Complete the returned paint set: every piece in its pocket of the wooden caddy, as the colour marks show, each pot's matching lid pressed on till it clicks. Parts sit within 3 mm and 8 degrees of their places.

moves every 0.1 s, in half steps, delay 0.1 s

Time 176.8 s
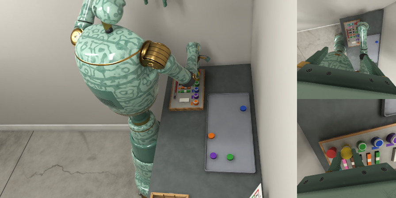C546 R505832601501600499485500401034e489770531 L463692597500600500584500446110e394649615

hold
hold
hold
hold
R500510498
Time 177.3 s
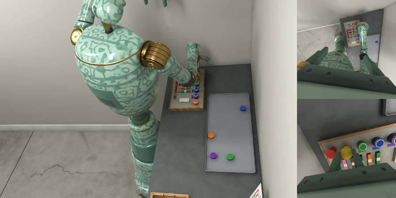C546 R505832601501600500485500401034e489770531 L463692597500600500584500446110e394649615

R498520498502498500500
R498522500
R498516500
R500510500
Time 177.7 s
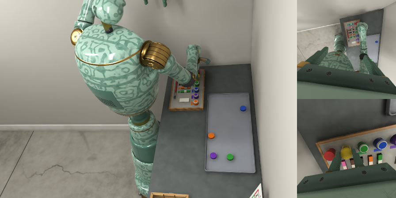C546 R505836601501600500486501401034e489771531 L463692597500600500584500446110e394649615

R500506500
R500504500
hold
hold
R498506498
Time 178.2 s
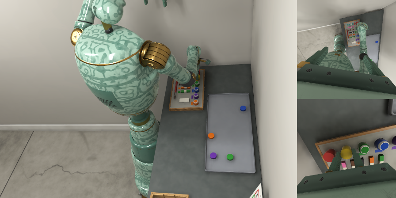C546 R505837601501600501486501401034e488770531 L463692596500600500584500446110e394649615

R498510498
R498514498
R498518498
R498520498
hold
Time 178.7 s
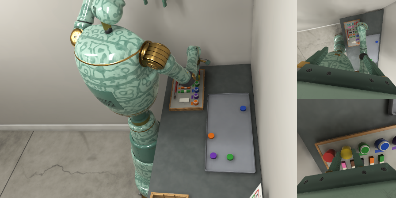C546 R505838601501600501486501401034e488770531 L463691596500600500584500446110e394649615

hold
R498514498
R498510498
R498508498
R498506498500502502510
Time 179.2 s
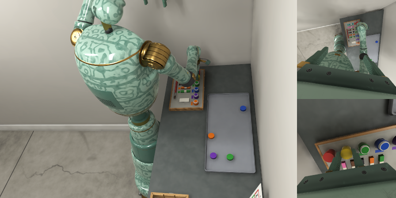C546 R505838601501600501486501401034e488770531 L463692596500600500584500446110e394649615

R498506498500502500508
R500504500500500500500
hold
R500498500
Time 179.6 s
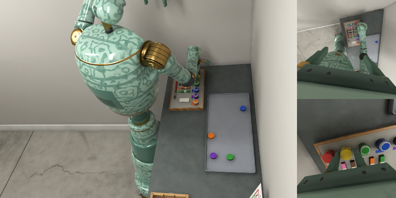C546 R505838601501600500486500401042e488771531 L463692597500600500584500446110e394649615

hold
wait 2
R498494500
R498490500
R500484500
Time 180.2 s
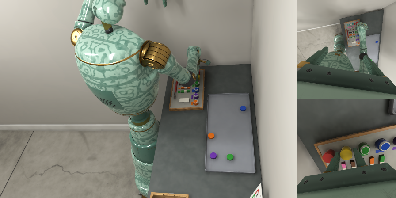C546 R505838601501600500486500401042e488770531 L463692597500600500584500446110e394649615

R501478496
R504478480500502500500
R507484461500506500505
R511490433500508500500e509516432
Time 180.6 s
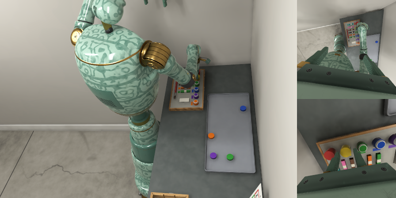C546 R505834600501600501485501401042e488771529 L463692597500600500584500446110e394649615

R515492411500512500500e510516412
R518494392500514502500
R520494380500516502500
R520494373498516500500
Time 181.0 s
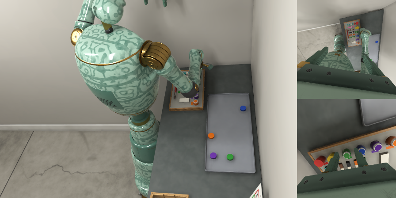C546 R507832586501600501479501402047e490775511 L463692597500600500584500446110e394649615

R520496371498516500500
R522496370498516502500
R522496370498516502500
R522498372498516500500
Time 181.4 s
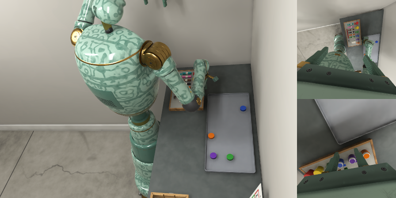C546 R512831556501600501466501406047e490772486 L463692597500600500584500446110e394649615

R520500371498516500500
R520500371500516500500
R521498376500516500500
R522500374498516500500
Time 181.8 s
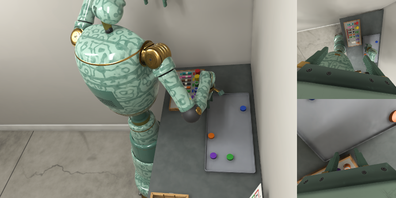C546 R517831529501600501456501410047e489762463 L463692596500600500584500446110e394649615

R522502372498516500500
R522502372498518500500
R520502373498518500500
R520506373500516500500
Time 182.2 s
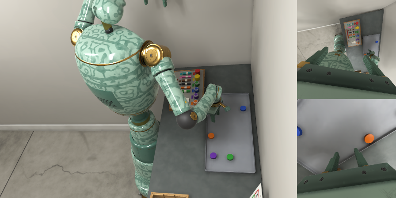C546 R521831506500600500447501415047e483750446 L463692596500600500584500446110e394649615

R522508374500516500500e458464464
R524510374498516500500e448488482
R521512376498516500500e440512497
R518516383498514500500e450520505
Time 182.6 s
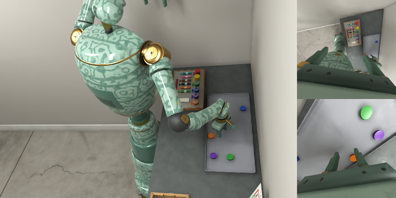C546 R526833476500600501436500423047e474742439 L463692596500600500584500446110e394649615

R513518399498512500500e475514505
R511520421498510500500
R509522439498508500500
R507522461498506500500
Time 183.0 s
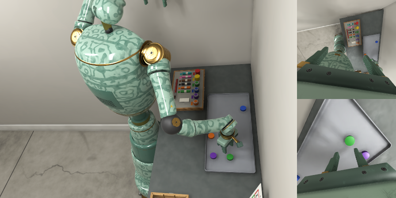C546 R529836456500600500430500429047e468745439 L463691596500600500584500446110e394649615

R504520478
R501516492
R500512498
hold
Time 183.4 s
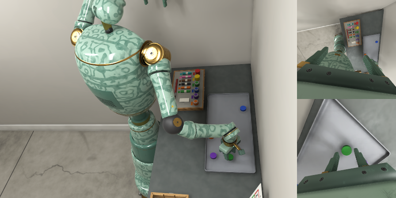C546 R530840449500600500427500432047e469747441 L463692596500600500584500446110e394649615

hold
hold
hold
hold
R498510502
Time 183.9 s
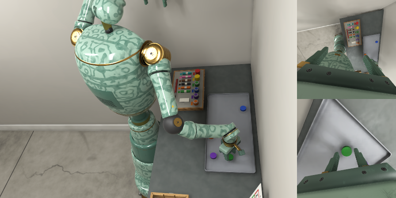C546 R530841449500600500427499432047e469747441 L463692596500600500584500446110e394649615

R497518504
R497520504
R500516502
R500512500
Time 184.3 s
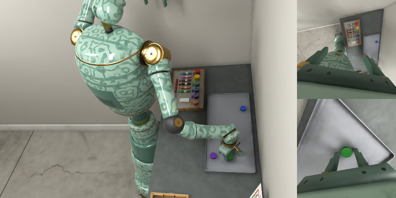C546 R530844449500600500427499432047e470749442 L463692596500600500584500446110e394649615

hold
hold
R500500500500500498476
hold
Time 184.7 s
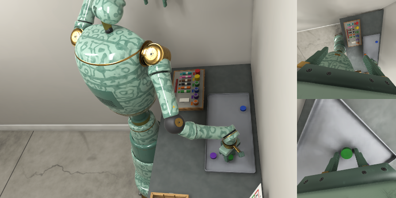C546 R530846449500600500427500432047e470750443 L463692596500600500584500446110e394649615

hold
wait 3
R498494500
R498490500
R500484500
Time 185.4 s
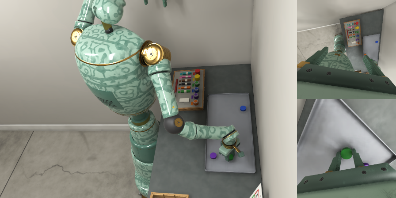C546 R530846449500600500427500432034e469750443 L463692596500600500584500446110e394649615

R500476502
R497462518500498502500
R493450539500494502500
R487450567502490500500e481494494
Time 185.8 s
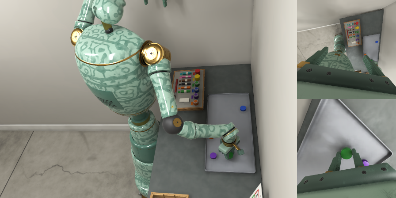C546 R530841451500600500427500431034e468747441 L463692596500600500584500446110e394649615

R481458588502488500500e476514508
R478470606500486500500e487520514
R478476620500484500500e505520515
R476482628502482502500e519524518
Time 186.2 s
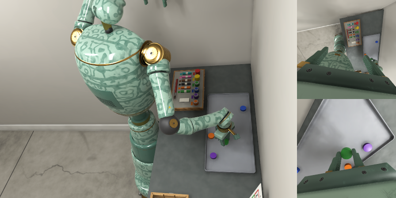C546 R526832468501600500433500425034e465747441 L463691596500600500584500446110e394649615

R476486630502482502500e528530526
R474490625500482500500
R474492625502482500500
R474494625502482500500
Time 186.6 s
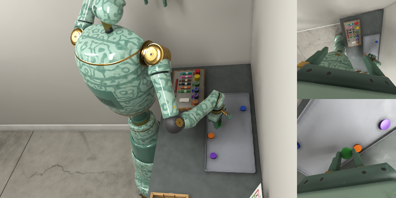C546 R521829494501600499444500417034e470754446 L463691596500600500584500446110e394649615

R474496625502482500500
R474498627500482500500
R474500625500482502500
R476502626502482502500e523552596
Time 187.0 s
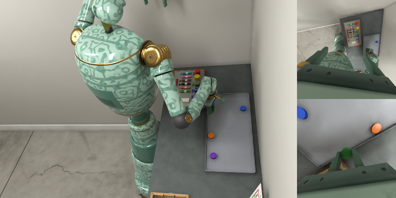C546 R516828521501600499455500411034e478763459 L463692596500600500584500446110e394649615

R474502625502482500500
R474502627502482500500
R474502625500482500500
R474504625502482500500
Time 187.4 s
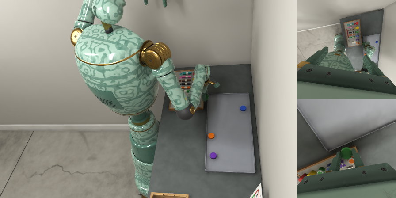C546 R511828547501600499467500406034e482773480 L463692596500600500584500446110e394649615

R475504623502482498500
R477504614502484498500
R479504600502486500500
R483506580502488500500
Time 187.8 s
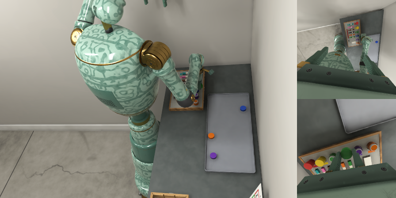C546 R506829573501600499479500402034e483777504 L463692597500600500584500446110e394649615

R487506561502492500500
R491508537502496500500
R496508522500498500500
R498508510
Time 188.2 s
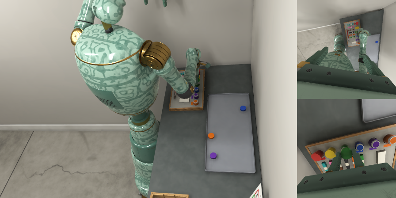C546 R503831587501600500485500401034e483776516 L463692597500600500584500446110e394649615

R498508502
hold
R500502498
hold
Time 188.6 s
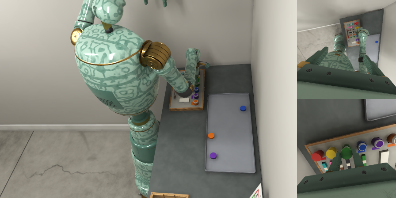C546 R503832588501600500486500401034e483776518 L463692597500600500584500446110e394649615

hold
hold
R498510500502500500500
R496520499
R498522500
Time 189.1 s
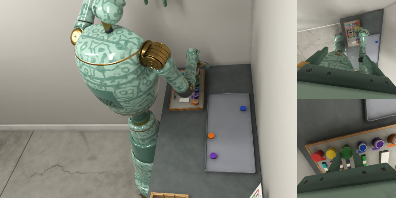C546 R503833588501600500486500401034e484776517 L463692597500600500584500446110e394649615

R500516500
R500512500
R500508500
hold
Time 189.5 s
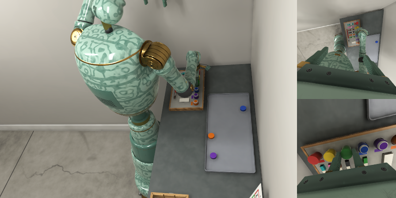C546 R503837588501600501486501401034e484776517 L463692597500600500584500446110e394649615

R500502500
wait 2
R500506500
R500510500
R500514500
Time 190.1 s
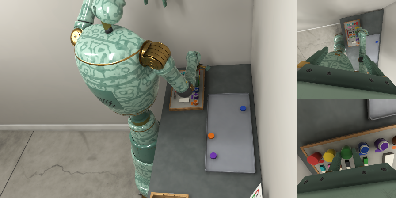C546 R503837588501600500486501401034e484776518 L463691596500600500584500446110e394649615

R500516498
R500518500
hold
hold
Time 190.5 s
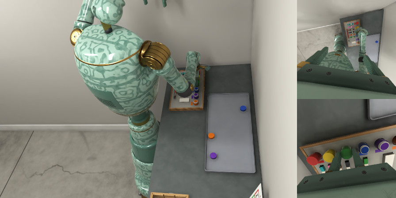C546 R502838588501600500486500401034e484775518 L463691596500600500584500446110e394649615

R500514498
R500508498
R500506498
R500504500500500502510
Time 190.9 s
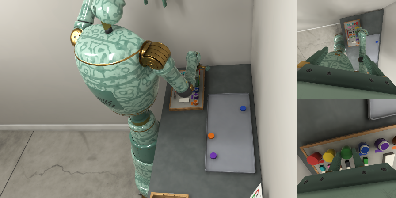C546 R502838588501600501486501401034e484776518 L463692596500600500584500446110e394649615

R500504500500500500508
hold
hold
hold
hold
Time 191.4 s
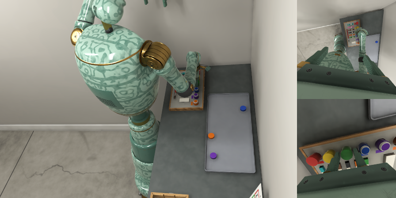C546 R503838588501600500486501401042e484776518 L463691597500600500584500446110e394649615

hold
R500496498
R500490498
R500484500
R500480498
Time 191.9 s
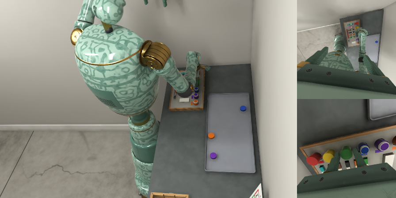C546 R503837588501600501486501401042e484776517 L463692597500600500584500446110e394649615

R513480486
R528482471500500498505
R547486454499500496500e526498458
R563488436499500496500
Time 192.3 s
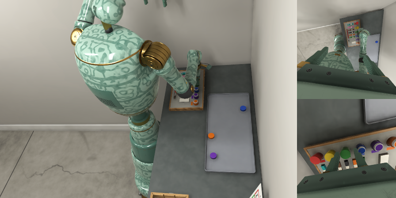C546 R504834586501600501486501401044e484776515 L463692597500600500584500446110e394649615

R577490423499502496500
R585494414499502494500
R590496411497500493500
R592498409498500491500
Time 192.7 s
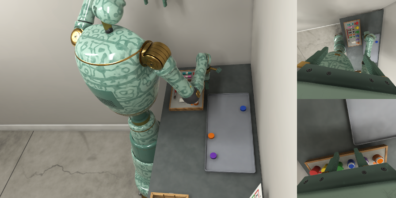C546 R521831570505600500485501401047e492774502 L463692596500600500584500446110e394649615

R590500411500502492500
R590502409500502492500
R590504409497500493500
R588508411497502493500
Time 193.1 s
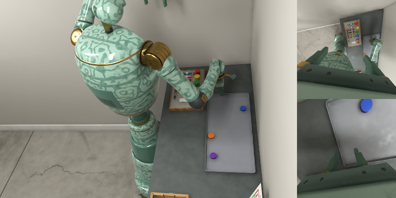C546 R538831554510600500485501401047e499769488 L463692597500600500584500446110e394649615

R580512419499502494500
R572516428499502494500
R560518442499500494500
R545522456499500494500
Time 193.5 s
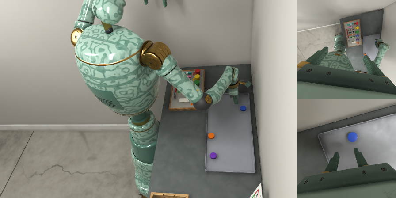C546 R557834534514599498484501401047e504763480 L463692596500600500584500446110e394649615

R528524471
R515522483
R505516493
R500512500
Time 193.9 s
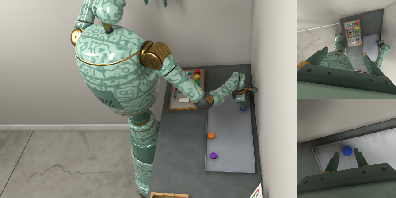C546 R564839527517599498484501401047e505762480 L463692596500600500584500446110e394649615

hold
hold
hold
hold
hold
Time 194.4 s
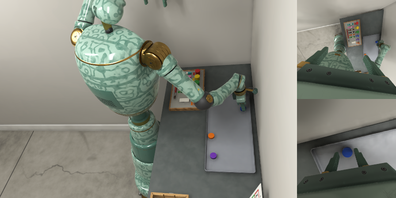C546 R565840527517599498484501401047e505763481 L463692596500600500584500446110e394649615

R496510497
R496518497
R496520499
R498516500
R498510500
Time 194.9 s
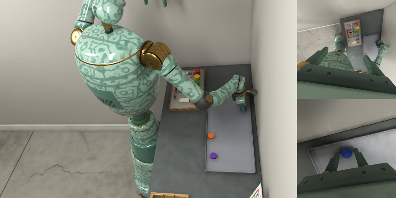C546 R564843527517599498484500401047e505763482 L463692596500600500584500446110e394649615

R500504500
hold
hold
R500498500498500500476
